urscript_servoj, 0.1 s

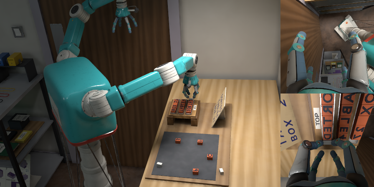R joints 101 31 -101 57 -64 75 126, 587 -132 110, 1 2 -100, -9 100 2, 30, tips 0 -22 123, 23 0 123, 0 21 123, -21 0 123. L joints 126 72 -88 85 -56 111 -47, 420 301 419, 0 0 -100, 0 -100 0, 126, tips 0 73 123, 73 0 123, 0 -73 123, -73 0 123. Torso joints 445. Base. Camera -295 -1533 1092, 33 80 -50, 89 -44 -11
servoj([1.7566, 0.5330, -1.7601, 0.9942, -1.1234, 1.3074, 2.1965]) # right
rq_move(195) # right
set_thumb([0.000, -0.022, 0.123]) # right
set_index([0.023, 0.000, 0.123]) # right
set_middle([0.000, 0.021, 0.123]) # right
set_ring([-0.021, 0.000, 0.123]) # right
servoj([2.2042, 1.2544, -1.5309, 1.4815, -0.9707, 1.9331, -0.8151]) # left
rq_move(0) # left
set_thumb([0.000, 0.073, 0.123]) # left
set_index([0.073, 0.000, 0.123]) # left
set_middle([0.000, -0.073, 0.123]) # left
set_ring([-0.073, 0.000, 0.123]) # left
set_torso([0.445])
set_base([0.000, 0.000, 0.0000])

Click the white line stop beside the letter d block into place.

servoj([1.7573, 0.5258, -1.7695, 0.9903, -1.1256, 1.3251, 2.1986]) # right
rq_move(205) # right
set_thumb([0.000, -0.020, 0.123]) # right
set_index([0.020, 0.000, 0.123]) # right
set_middle([0.000, 0.020, 0.123]) # right
set_ring([-0.020, 0.000, 0.123]) # right
